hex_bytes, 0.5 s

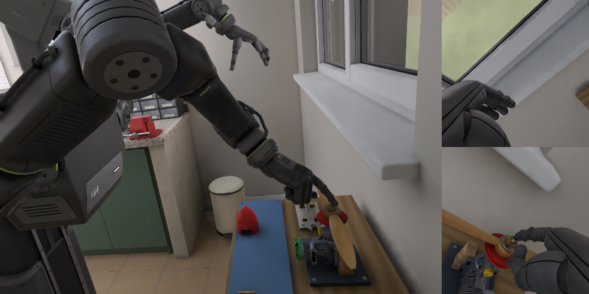R 107 314 513, 5 100 -2, 88 -6 -47, 0, tips 27 65 79, 31 101 98, 4 34 54, -8 32 49, -18 31 46. L 74 61 902, 0 100 0, -100 0 5, 81, tips 13 10 103, 18 -89 104, 3 -90 105, -11 -90 102, -24 -88 86. Base. Camera 448, -5 31 95, 99 15 0

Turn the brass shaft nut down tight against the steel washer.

8AB82E7FD800800800FFF8008008007CA7BD8128008008008008008008008008008078097FB8008008000008008008008008008008008008008008008008008008007FC7FD7FE
